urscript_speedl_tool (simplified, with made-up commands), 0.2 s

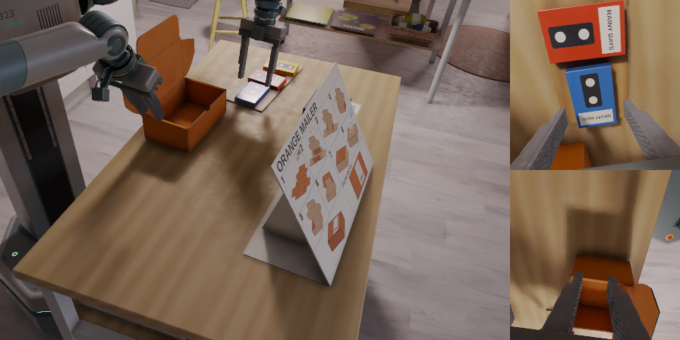R -205 604 861, 18 90 40, -91 0 41, 34. L 40 697 1196, -11 97 -22, 90 0 -44, 80. Base. Camera 768, 4 67 74, 100 -6 0

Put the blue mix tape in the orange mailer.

right: speedl(in_tool([0.000, 0.000, 0.000, 0.00, 0.00, 0.00]), a=5)
right: rq_move(186)
left: speedl(in_tool([0.023, -0.002, 0.099, 0.00, 0.00, 0.00]), a=5)
left: rq_move(96)
set_base([0.000, 0.000, 0.00])
